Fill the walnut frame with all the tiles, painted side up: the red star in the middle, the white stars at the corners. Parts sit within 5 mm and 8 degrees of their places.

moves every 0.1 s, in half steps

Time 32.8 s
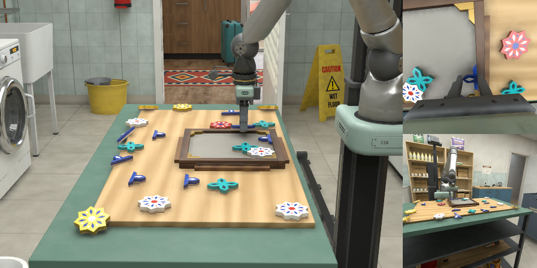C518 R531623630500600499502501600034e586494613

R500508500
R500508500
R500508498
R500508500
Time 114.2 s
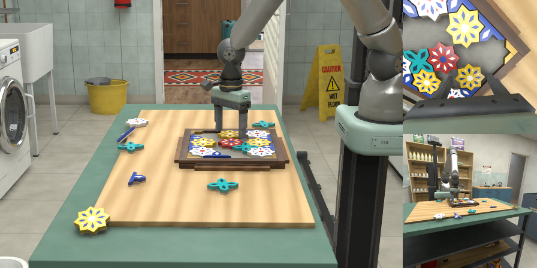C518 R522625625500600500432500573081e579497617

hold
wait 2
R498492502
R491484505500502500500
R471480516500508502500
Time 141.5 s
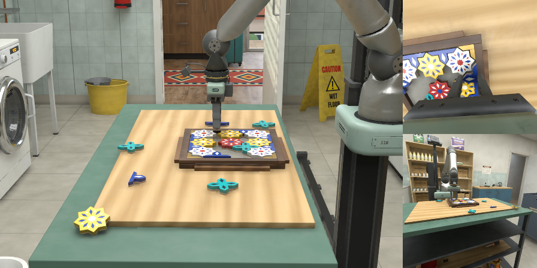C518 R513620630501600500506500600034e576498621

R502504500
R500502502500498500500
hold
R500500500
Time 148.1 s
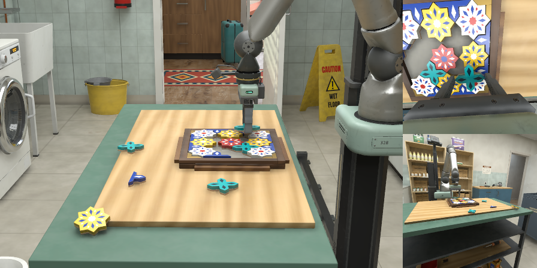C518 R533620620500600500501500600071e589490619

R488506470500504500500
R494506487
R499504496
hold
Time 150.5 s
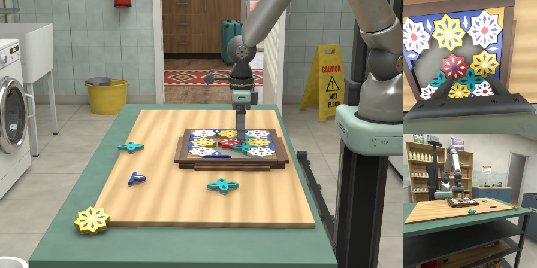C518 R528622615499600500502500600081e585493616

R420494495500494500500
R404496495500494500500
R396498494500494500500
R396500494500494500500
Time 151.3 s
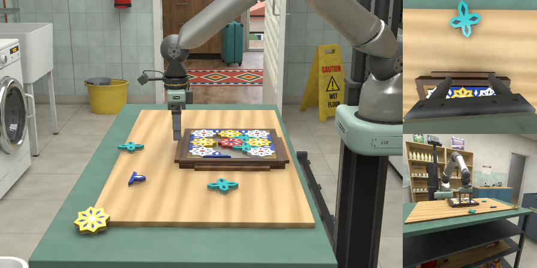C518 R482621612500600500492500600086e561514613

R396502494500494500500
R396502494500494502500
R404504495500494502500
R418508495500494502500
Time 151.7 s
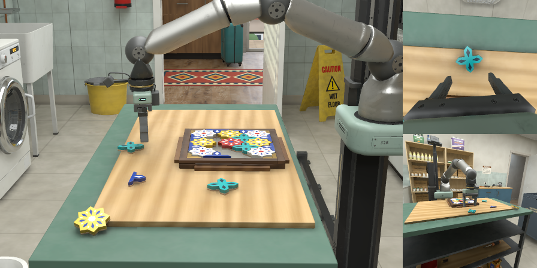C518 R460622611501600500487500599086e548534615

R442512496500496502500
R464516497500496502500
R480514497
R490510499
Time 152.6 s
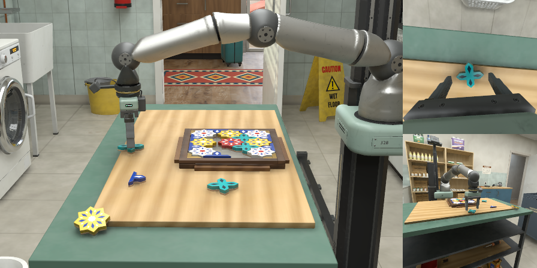C518 R453626610500600500485500599086e541550617

R500518500
R500516500
R500510500
R500506500
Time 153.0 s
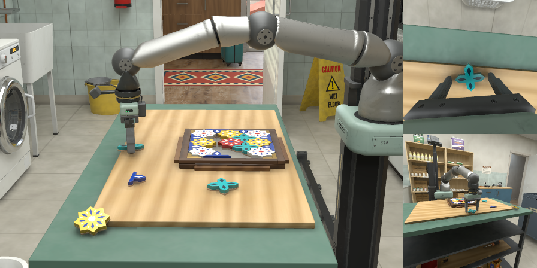C518 R453629610500600500485500599086e541551617

hold
hold
R500498500500500500460
R500498500500500500460
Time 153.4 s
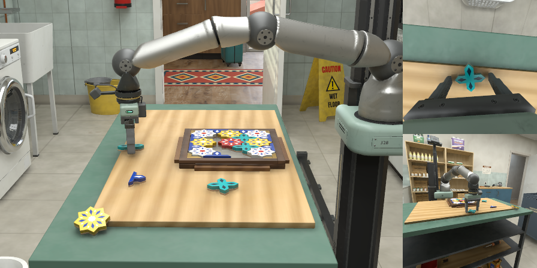C518 R453629610500600500485500599082e541551617

R500500500500500500460
R500500500500500500490
R500498500500500500490
R502480500500500500490
R508462501
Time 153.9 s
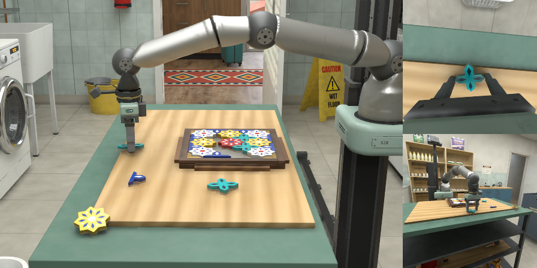C518 R453628610500600500485500599071e541550617

R526458504500502500500
R548464505500506500500
R572474506500508500500
R588486506500506500500
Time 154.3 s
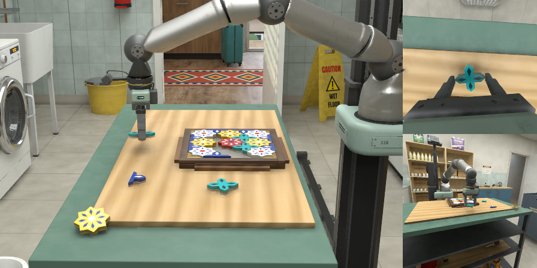C518 R463620611500600500489500599071e549532615

R594494509500506498500
R596498509500506498500
R594500509500506498500
R594500509500508498500e551438507
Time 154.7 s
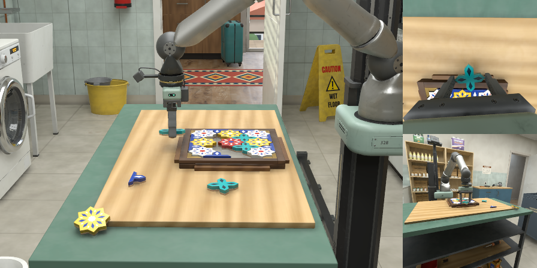C518 R484619613500600500493500600071e562513614

R593500511500508498500
R591500511500506498500
R584502508500506500500
R572504506500506500500
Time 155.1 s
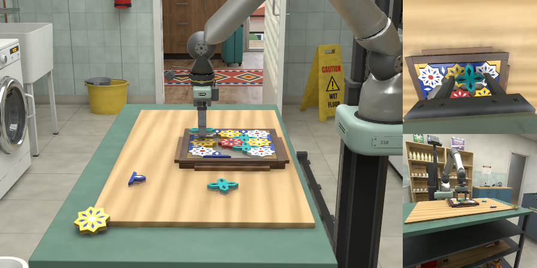C518 R504620616499600500499500600071e573502616

R552506505500506498500
R530506502500506498500
R514506500
R506504501
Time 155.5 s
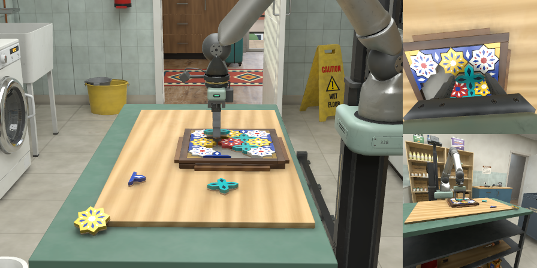C518 R512621616500600500503500600071e577499616

hold
hold
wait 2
R498504498500500502500
R498508498
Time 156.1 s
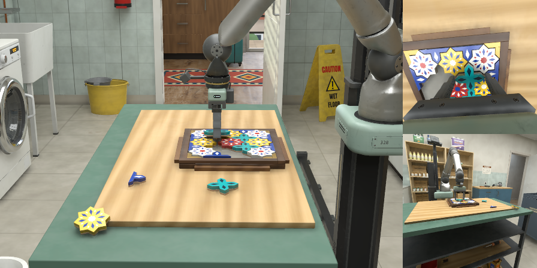C518 R512622616500600500503500600071e577499616

R500510500
R500508500
R500506500
R500506500
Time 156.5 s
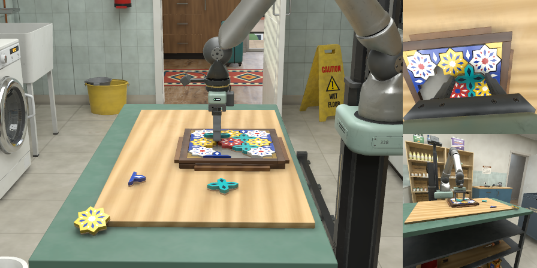C518 R512623616499600500503500600071e576500615

hold
R500502500500500500510
hold
hold
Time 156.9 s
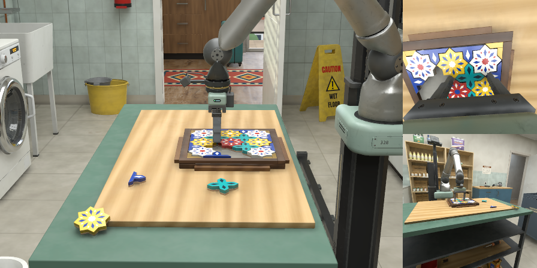C518 R512624616499600500503500600081e575500615

hold
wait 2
R498494498
R495488493
R483488477
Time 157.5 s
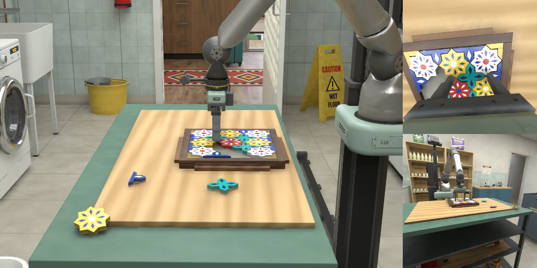C518 R511622615499600500503500600081e576500615

R466490457500502502465
R450494437
R442496423500502502500
R439498417
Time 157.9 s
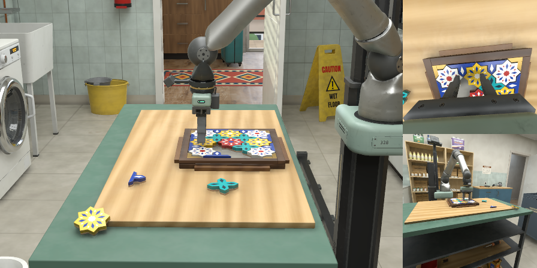C518 R500621600498600500504500600046e572505608

R437500416502500502500
R437500416501502504500
R439500417499502504500
R439500419
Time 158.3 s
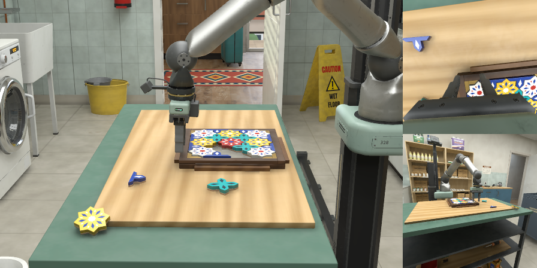C518 R488621584497600501505500600046e566515599

R437502418500500502500
R437500416499502504500
R439500419
R444504427499500504500
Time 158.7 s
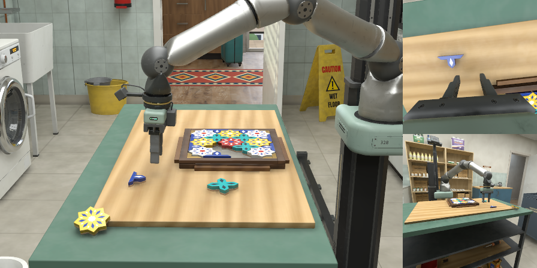C518 R473621563495600501506500600046e558532591

R450510438
R464512453499502504500
R478518471
R488514484
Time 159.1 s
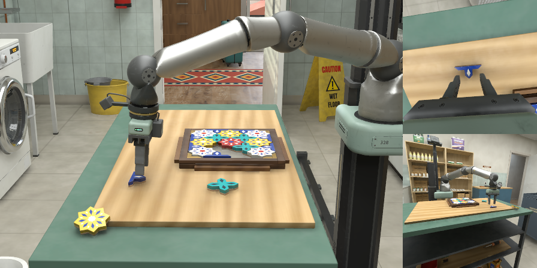C518 R466624554493600501507499600046e553548588

R493510495
hold
hold
hold
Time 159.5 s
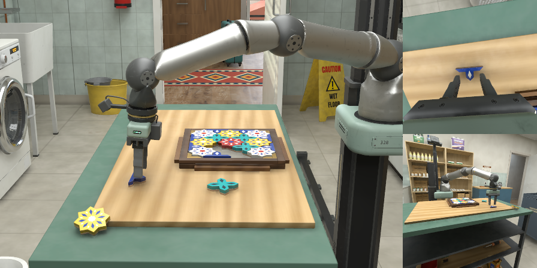C518 R466625554493600501507500600046e552550588

R500506500
R500512500
R502516500
R502516500
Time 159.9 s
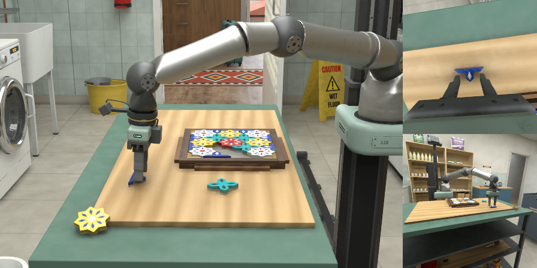C518 R466627554493600501507500600046e552551588

R500512498
R498508498
hold
hold
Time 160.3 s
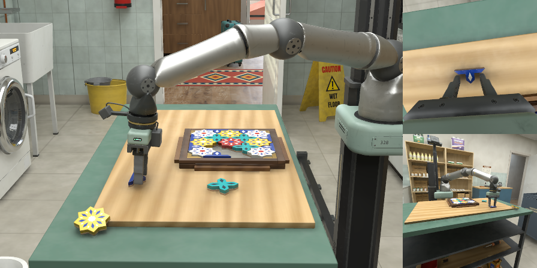C518 R466629554493600501507500600046e551552587

R500500502500500500460
R500500500500500500460
R500500500500500500460
R500500500500500500481
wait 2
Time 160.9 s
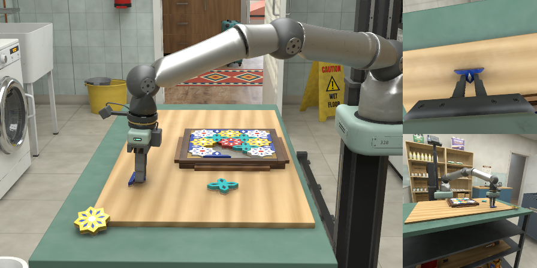C518 R466629554493600501507500600019e551552588

R502480500500498500500
R506462503500494498500
R519456509500482498500
R532464515500468498500
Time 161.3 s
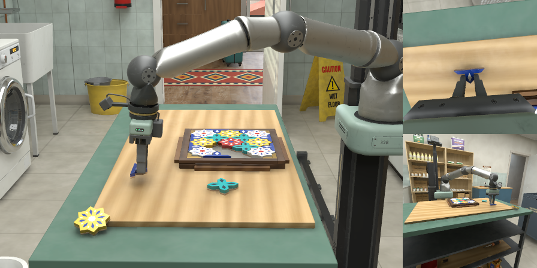C518 R467623555494600500500500600019e553546588

R546472521500462500500
R555486526500462498500
R561494527500462498500
R561498529500464498500
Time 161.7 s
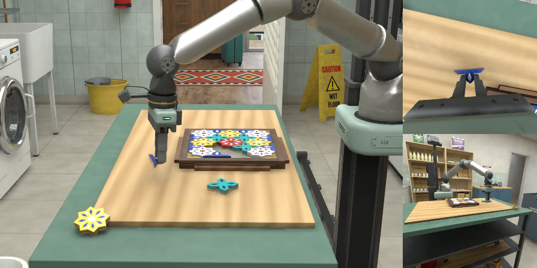C518 R477619559495600499474500597019e561527591

R561498529500464498500
R559500528500462498500
R559500526500462498500
R559500526500462500500
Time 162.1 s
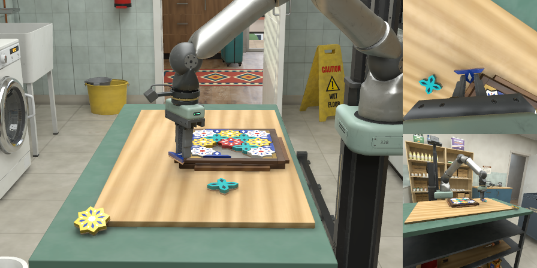C518 R492619566496600497444500583019e567515597

R559500526500462500500
R561498529500462500500
R559500528500462500500
R559500526500462498500
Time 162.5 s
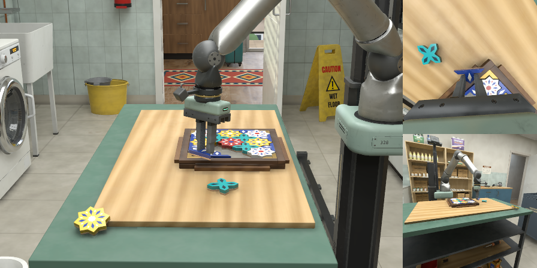C518 R504619572496600496425500566019e574505604

R559500528498464498500
R561500529498464500500
R561500527500462500500
R559500526500462500500
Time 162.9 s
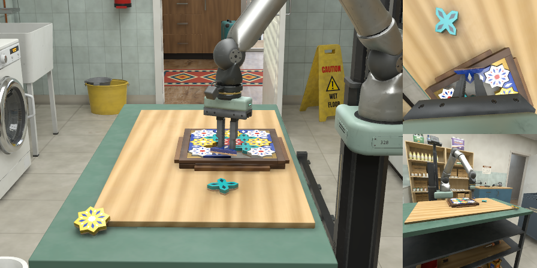C518 R519619579498600494407501538019e579498611

R551500525498462500500
R546502521498464500500
R532506515500468502500
R521508509500474502500
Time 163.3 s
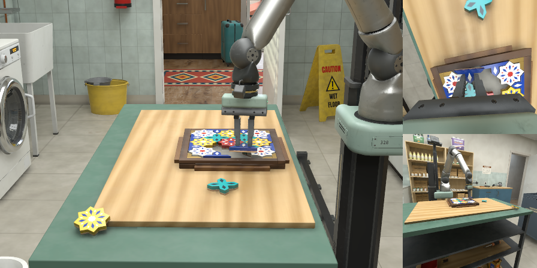C518 R529620584499600493401500511019e583494616

R509508505498484500500
hold
R500502500500498500500
hold
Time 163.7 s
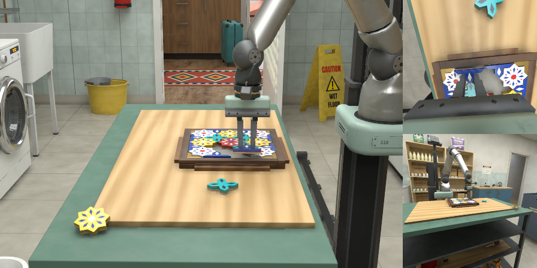C518 R530621584500600492400500503019e583494617

hold
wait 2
R500504500500500498500
R500508500501500496500
R498508500
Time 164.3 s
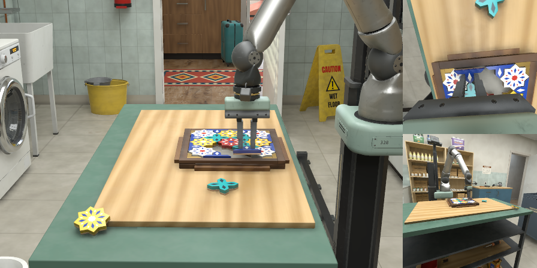C518 R530622584501600492400501503019e582495617

R500508500
R500508500
R500506500
R500504500
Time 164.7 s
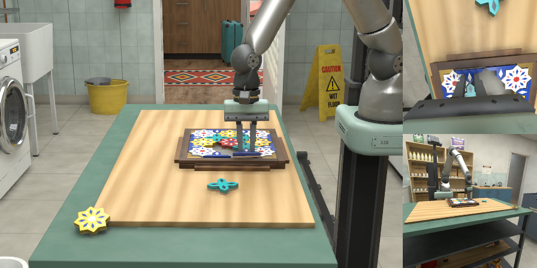C518 R530624584501600493400502503019e581496616

R502502500500500500510
R500502500500500500509
R500500500
hold
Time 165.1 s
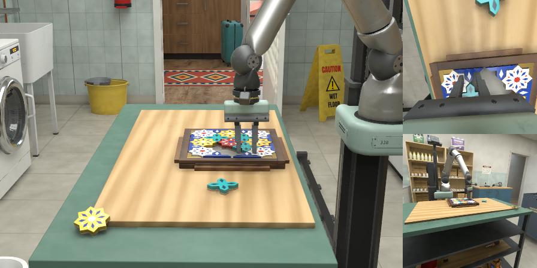C518 R530624584501600493400502503028e581496616

hold
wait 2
R498494498
R497488492
R488486470502496500500
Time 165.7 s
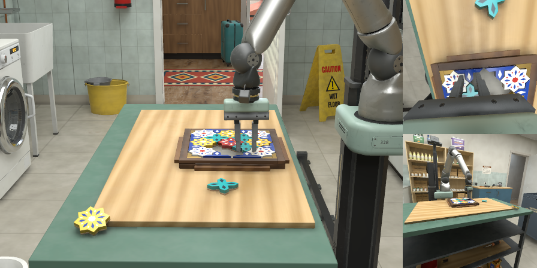C518 R530622583501600493400502503028e581496616

R479488447504494501540
R468494423504494503540
R462498408504492503540
R459498401504492501525
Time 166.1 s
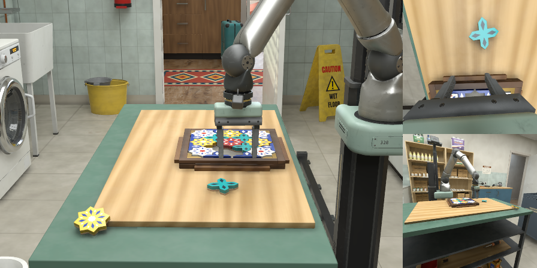C518 R523621565501600496400501497083e578500607

R459500401504494501500
R464504410504494501500
R470510425504492501500
R477516446502494502500
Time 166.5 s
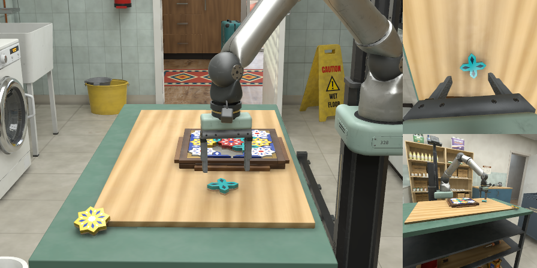C518 R515622546501600499400501492085e572511595

R487520466502496502500
R492516483
R497510494500498500500
hold
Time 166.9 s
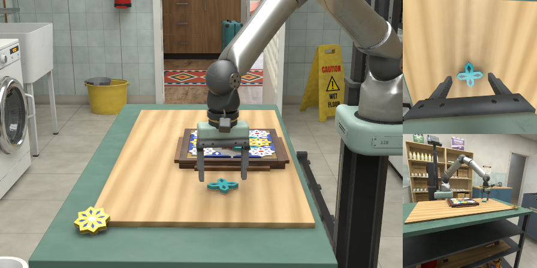C518 R514625543500600500401500490085e570515591

R500502500
hold
hold
R500506500
R500512500
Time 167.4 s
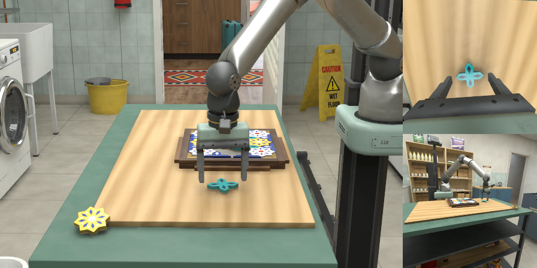C518 R514626543500600500401500490085e570516591

R500516500
R500516500
R500512500
R500506500
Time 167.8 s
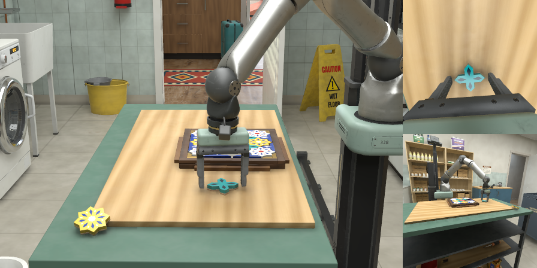C518 R514629543500600500401500490085e569517590

hold
R500500500500500500460
R500500500500500500460
R500500500500500500460
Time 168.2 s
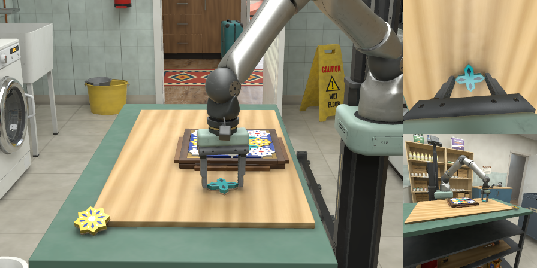C518 R514629543500600500401500490071e569517590

R500500500500500500490
R500498500500500500490
R502482502500500500490
R501462508
R500458530500504500500
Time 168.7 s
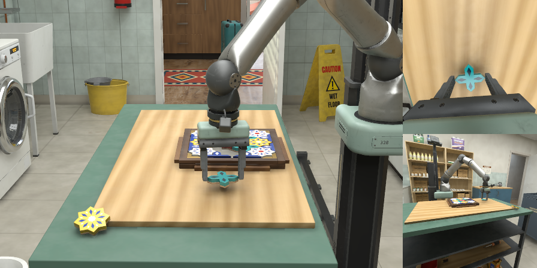C518 R514624544500600500400500490071e570515592

R498464556500506500500
R497474580500506500500
R497486596500504500500
R497494605500504500500
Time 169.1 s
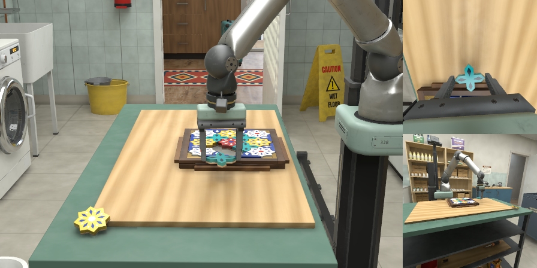C518 R513619563500600500400500494071e573507601

R497498605500506500500e504474559
R497500605500506500500
R496500602500506498500
R497500592500506498500
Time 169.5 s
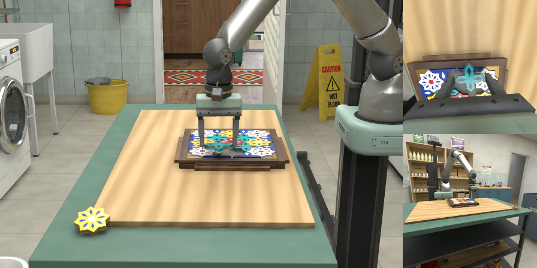C518 R512619586500600499400500499071e574501614

R497504578502506500500
R498506556
R499508536500504500500
R499506520
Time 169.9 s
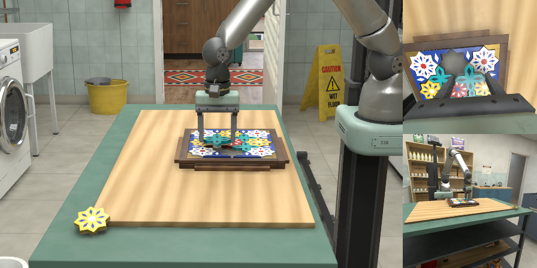C518 R512621597500600500400500503071e574500619

hold
R500502500
hold
hold
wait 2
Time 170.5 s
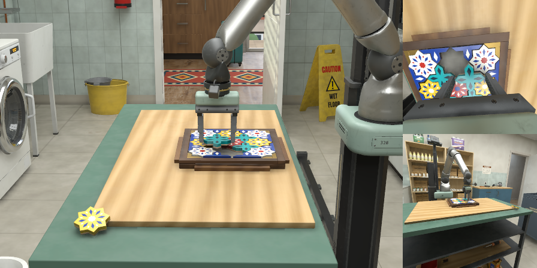C518 R512621598500600500400500503071e574500620

R500504500
R500506500
R500508500
R500508500
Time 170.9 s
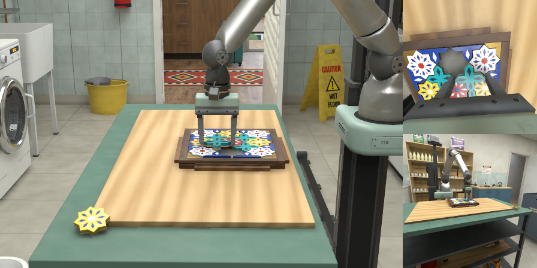C518 R512623598500600500400500503071e573501620

R500508500
R500506500
R500504500
R500502500500500500510
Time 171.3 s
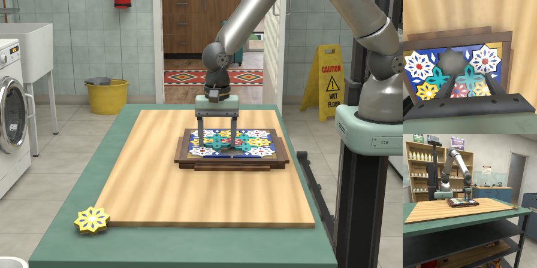C518 R512624598500600500400500503071e572501619

hold
hold
hold
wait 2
R500480500
